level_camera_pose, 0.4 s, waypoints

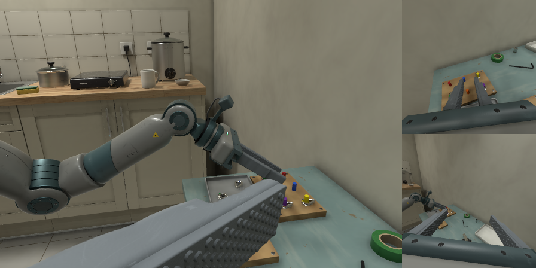R 77 74 52, 60 22 77, 78 6 -62, 128. L 167 303 558, 84 54 -3, -4 1 -100, 31. Camera 1172, -1 34 94, 100 2 0
R519519263560522577578506438128 L542576389584554497496501400031

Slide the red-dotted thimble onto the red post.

L539580405584554497496500400031
